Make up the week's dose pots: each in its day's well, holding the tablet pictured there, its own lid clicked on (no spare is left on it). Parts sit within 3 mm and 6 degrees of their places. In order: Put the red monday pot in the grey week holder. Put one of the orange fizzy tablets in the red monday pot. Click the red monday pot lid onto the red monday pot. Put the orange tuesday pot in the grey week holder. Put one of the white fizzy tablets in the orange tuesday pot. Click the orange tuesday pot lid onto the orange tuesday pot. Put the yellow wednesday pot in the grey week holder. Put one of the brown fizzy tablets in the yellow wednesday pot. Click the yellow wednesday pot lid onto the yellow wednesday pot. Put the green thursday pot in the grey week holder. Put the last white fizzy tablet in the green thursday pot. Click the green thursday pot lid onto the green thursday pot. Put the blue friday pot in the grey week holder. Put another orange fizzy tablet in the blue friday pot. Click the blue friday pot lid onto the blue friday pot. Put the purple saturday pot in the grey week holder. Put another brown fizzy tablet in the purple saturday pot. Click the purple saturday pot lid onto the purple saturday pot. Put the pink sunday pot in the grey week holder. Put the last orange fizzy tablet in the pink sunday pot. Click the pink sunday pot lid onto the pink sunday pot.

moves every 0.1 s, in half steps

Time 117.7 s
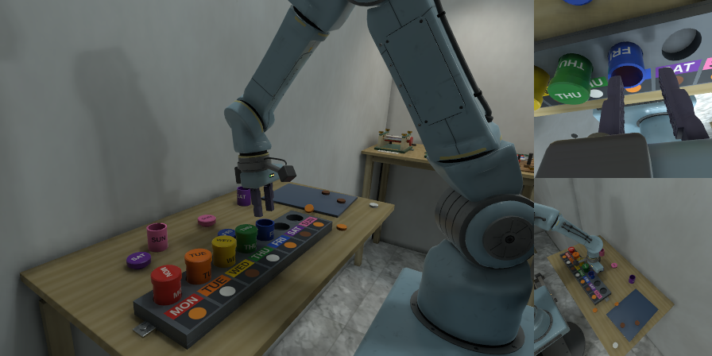C516 R498568412516598489557500582032e535462377

R496488515490500483500
R498498505497500495500
hold
hold
R461516496508500512519
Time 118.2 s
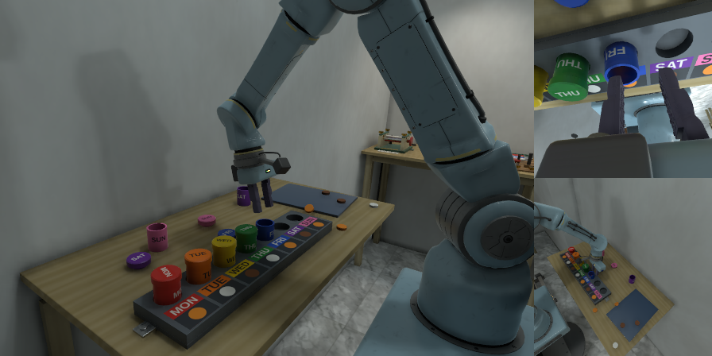C516 R497568413519597487557500582032e532464379

R421530490515500524500
R406536488519500527500
R415532488518500525500
R448520493510500517500
R481506498
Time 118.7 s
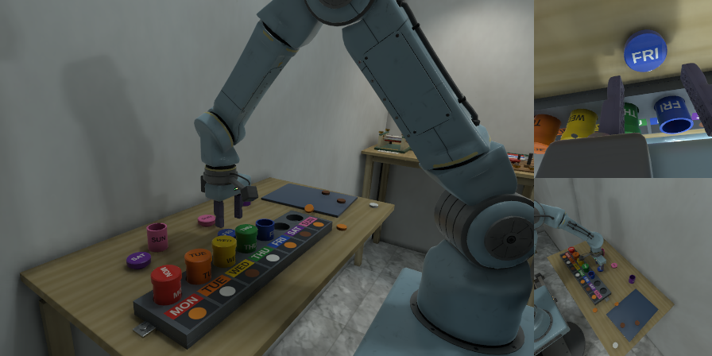C516 R478575411500600500557500582051e525469375

hold
hold
R497520503
R496538506
R495542504
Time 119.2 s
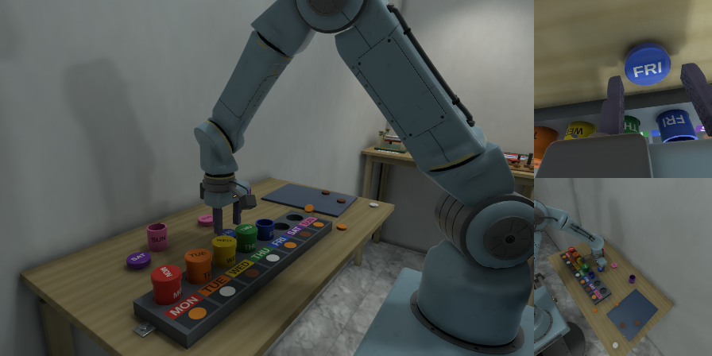C516 R477581412500600500557500582051e522471376

R498532501
R501522502
R503514503
hold
hold
R500498500500500500486
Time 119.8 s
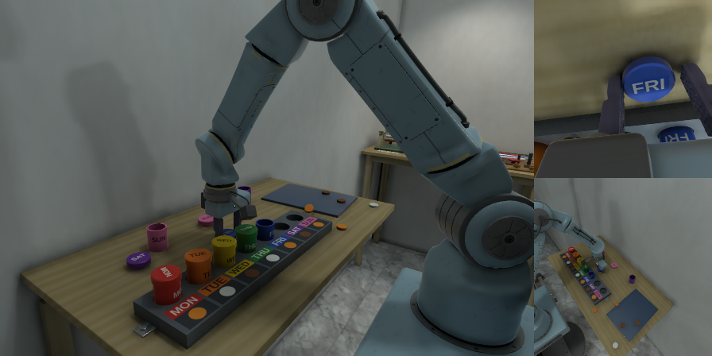C516 R477585412500600500557500582051e519473378

hold
hold
hold
hold
hold
hold
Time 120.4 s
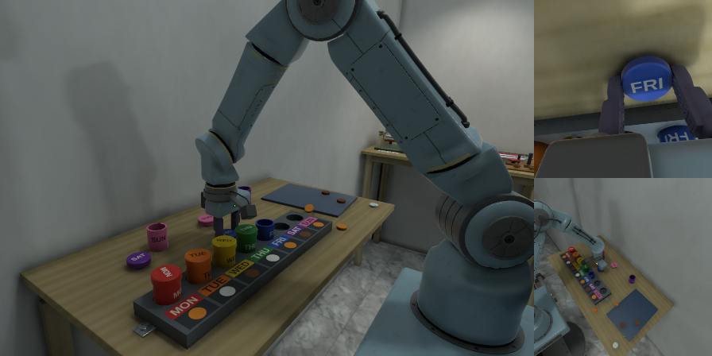C516 R477585412500600500557500582042e519473378

R500500500500500500490
hold
hold
hold
hold
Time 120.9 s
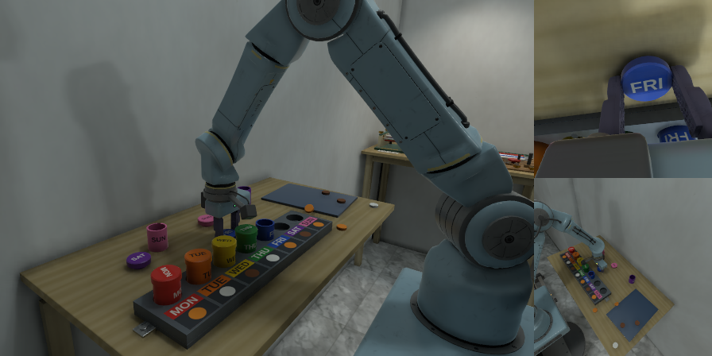C516 R477585412500600500557500582041e519473378

R504476500
R510450498e530474479
R526432490
R542428485
R560436481
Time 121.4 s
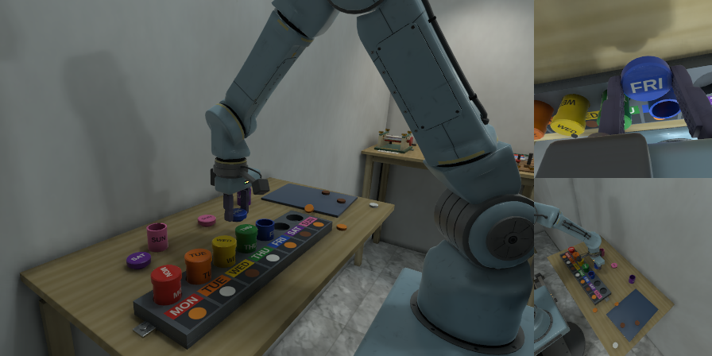C516 R484570410499600500557500582041e530465374

R571448478
R567464478
R552480485
R529498491
R509510496
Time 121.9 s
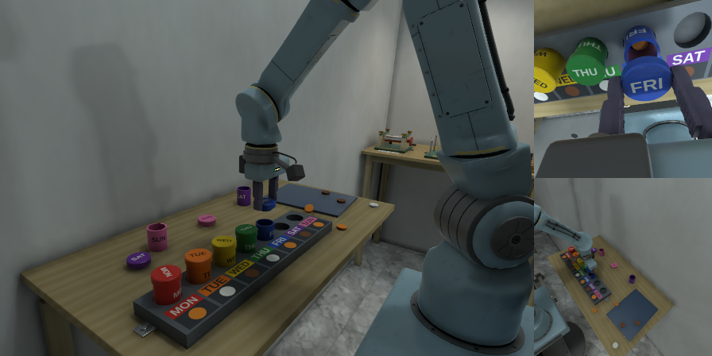C516 R498564406500600500557500582041e546457371

R499510498
hold
hold
hold
R501520502
R503536501
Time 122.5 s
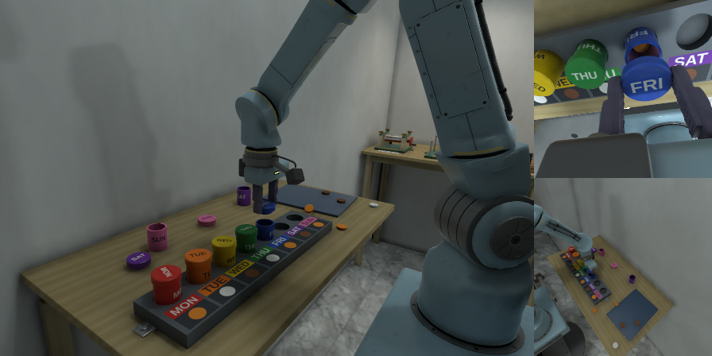C516 R498566405500600500557500582041e544458372

R503536501
R502528499
R500528500
R498530501
R500524500
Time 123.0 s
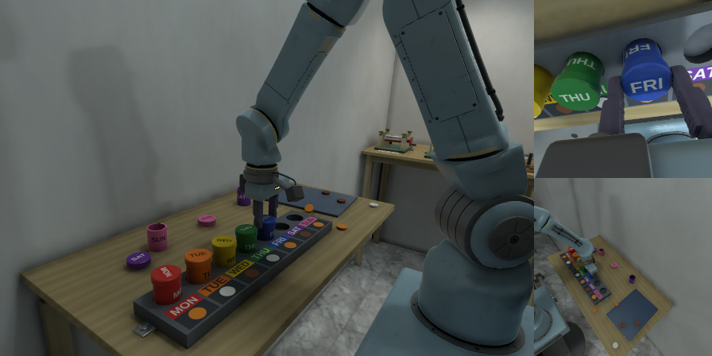C516 R498573406500600500557500582041e539460373

R500520500
R500502500
R500486500498500501500
R500482500
hold
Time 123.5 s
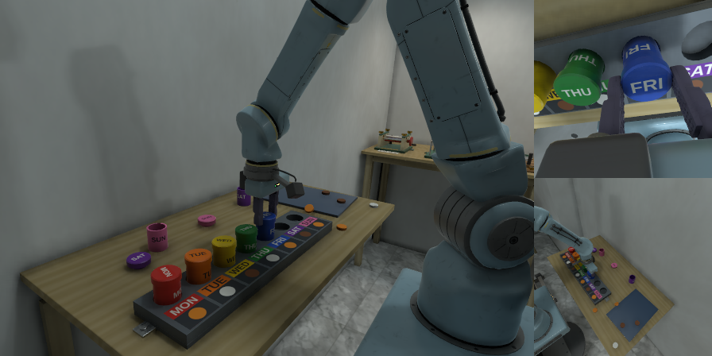C516 R498571406500600500557500582041e541459372

hold
hold
R498504496
R496510495
R497510497
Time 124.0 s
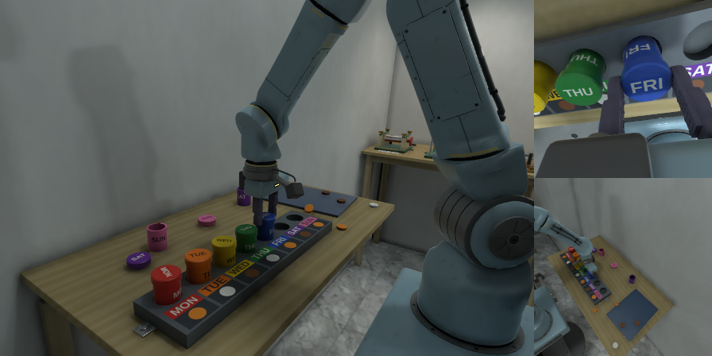C516 R498572405500600500557500582041e540459372

R499508498500500500510
R499504498498500501508
hold
hold
hold
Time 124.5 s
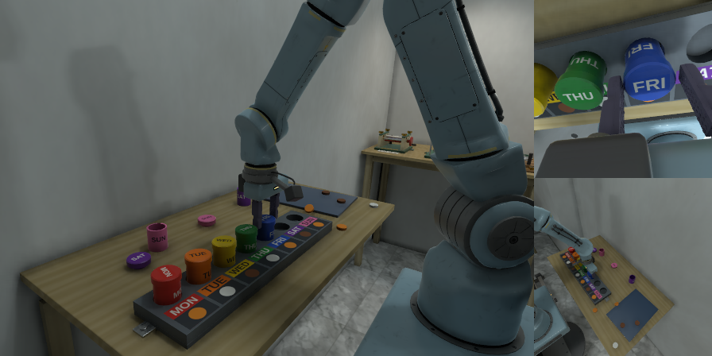C516 R498573405500600500557500582049e539460373

R499494498
R497486499
R497466503
R496452515500500500497
R489464547
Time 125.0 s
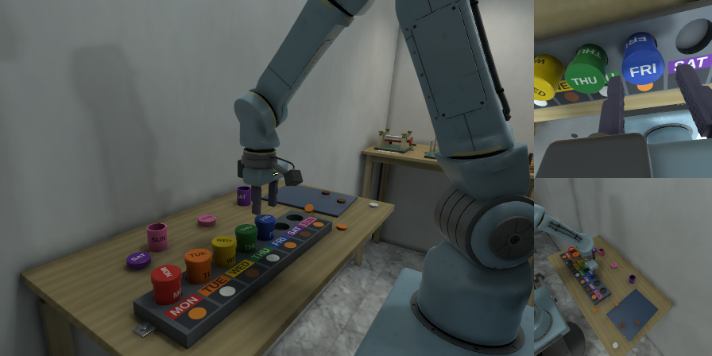C516 R497565407500600500557501582046e544458372

R480486582
R478502600
R478506600e451530542
R475508599
R476508597502500499500
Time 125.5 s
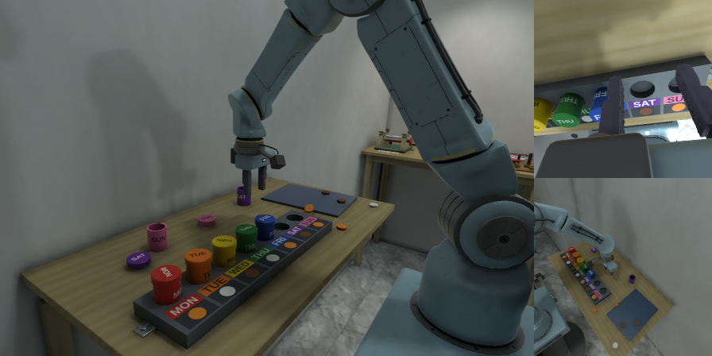C516 R490565434500600499557500582046e533464383

R480508600
R477510599
R477510599
R478508596
R480506582
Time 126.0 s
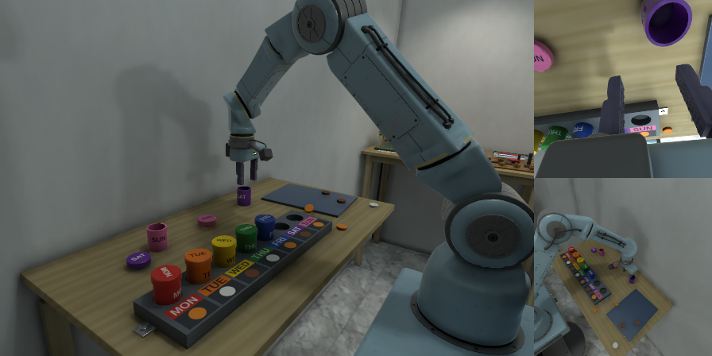C516 R484567461500600500557500582046e524476400

R485506562
R493504532
R498502510
hold
hold
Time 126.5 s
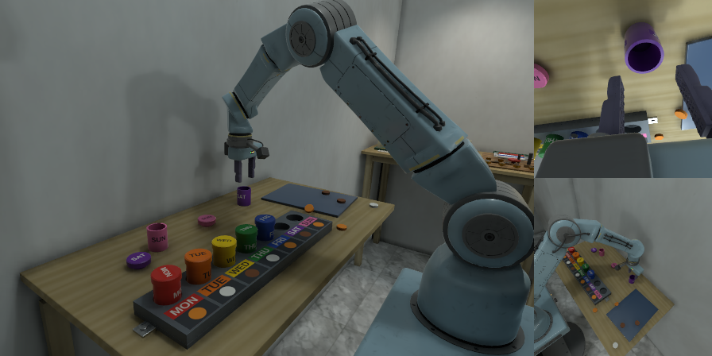C516 R483568467500600500557500582046e522481406

R497516503
R495536504
R497552503
R501552502
R502536504
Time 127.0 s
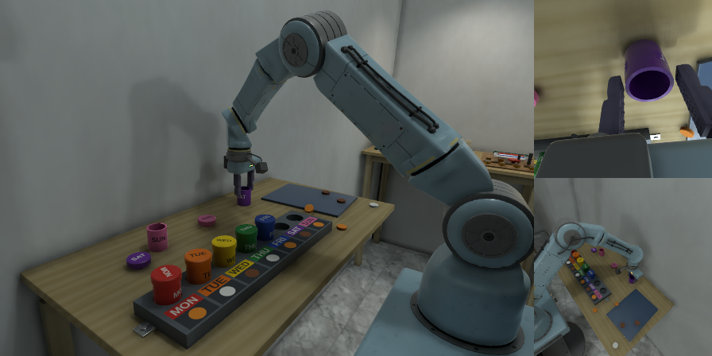C516 R482579468500600500557500582046e519485409

R502518504
hold
R500502500
R500500500500500500490
hold
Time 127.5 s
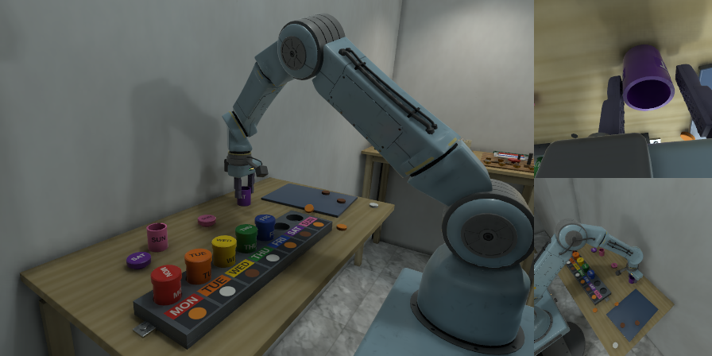C516 R483580469500600500557500582044e518486410

hold
hold
R500500500500500500495
hold
hold
hold
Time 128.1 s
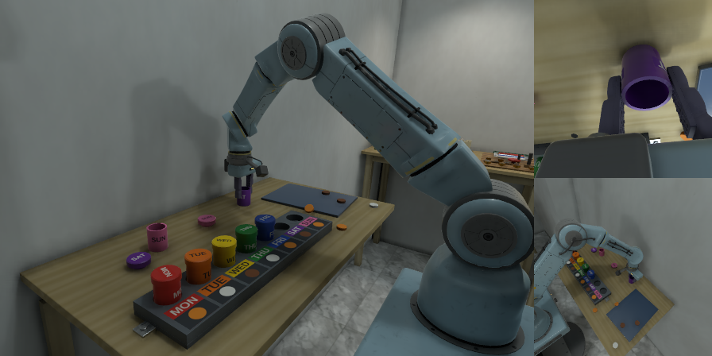C516 R483580469500600500557500582038e518486410

R506480489
R513460472
R528462445
R539478422e529446443
R545484411e532446437
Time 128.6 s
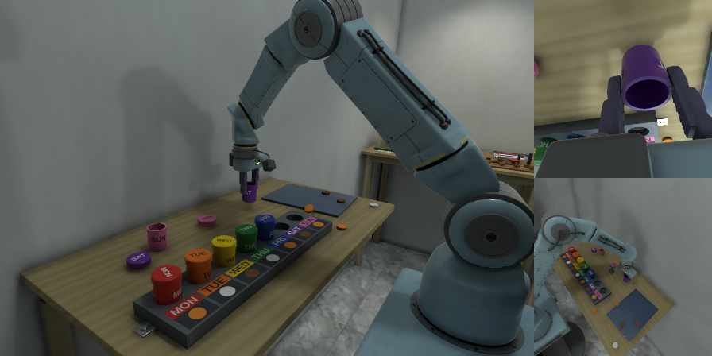C516 R488573457500600500557500582038e524476401

R545484407
R546486408
R545486411
R546484408
R545484411
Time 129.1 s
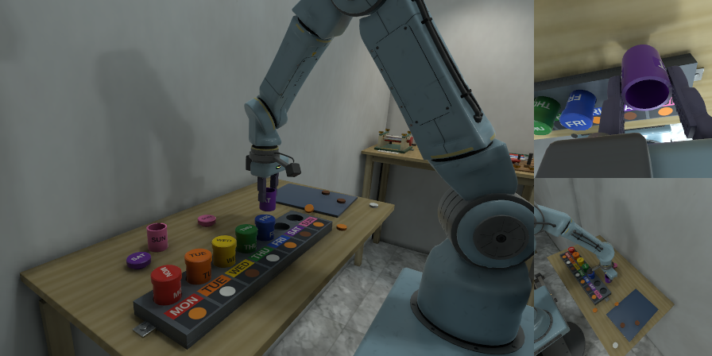C516 R501569432500600500557500582038e537462385

R537488423
R528492441
R516504468
R505514491
R498514501
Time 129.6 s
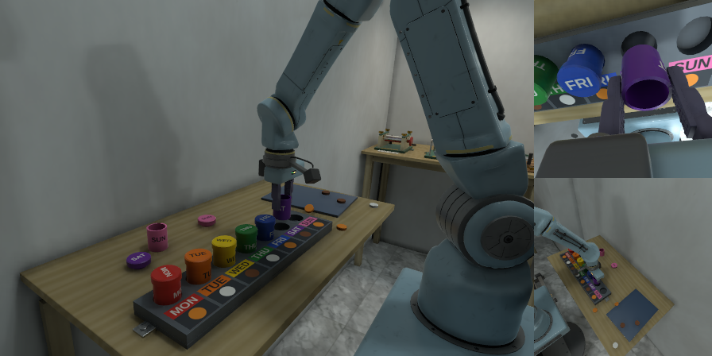C516 R507569419500600500557500582038e544458378

hold
hold
hold
R500512500
R500524500
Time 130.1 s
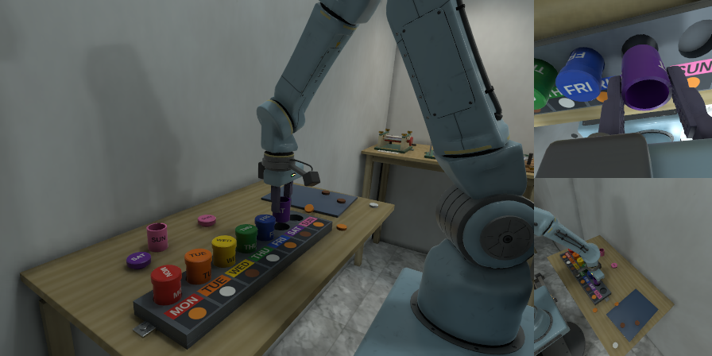C516 R507570419500600500557500582038e543458379

R498530501
R501526502
R501526502
R500526500
R500514500
